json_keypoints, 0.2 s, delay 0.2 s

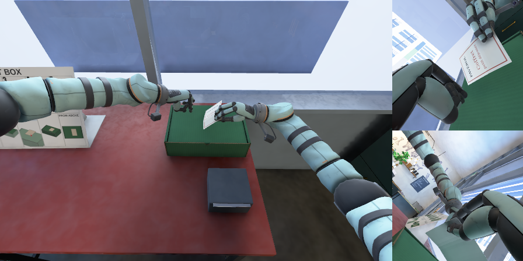R 564 -72 968, 7 86 -51, -6 51 86, 0, tips 13 36 104, 16 44 104, 3 44 104. L 628 22 948, 18 -34 -93, -45 81 -38, 0, tips 18 -37 68, 15 -40 105, 5 -37 62. Base. Head 0 39. Camera 153 0 1355, 68 0 -73, 0 -100 0
{"right": {"points": [556.0, -175.3, 1028.6, 564.4, -77.4, 959.0, 563.3, -67.1, 976.2], "thumb": [12.7, 36.1, 103.6], "index": [16.4, 44.1, 104.4], "middle": [3.4, 43.9, 104.5]}, "left": {"points": [607.2, 62.0, 1058.8, 624.0, 29.9, 944.0, 633.0, 13.7, 951.6], "thumb": [17.8, -37.4, 67.6], "index": [14.5, -40.4, 104.7], "middle": [4.9, -36.8, 62.2]}, "base": [0.0, 0.0, 0.000], "head": [-0.001, 0.681]}

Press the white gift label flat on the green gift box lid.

{"right": {"points": [556.5, -176.0, 1028.6, 564.9, -77.8, 959.3, 563.7, -67.5, 976.8], "thumb": [14.2, 50.0, 97.7], "index": [16.7, 33.4, 100.0], "middle": [4.2, 38.2, 101.3]}, "left": {"points": [607.2, 62.1, 1059.5, 623.9, 29.9, 944.7, 632.8, 13.6, 952.3], "thumb": [18.5, -38.0, 67.9], "index": [14.8, -40.5, 104.5], "middle": [4.8, -36.2, 62.7]}, "base": [-0.1, 0.1, 0.000], "head": [0.000, 0.680]}
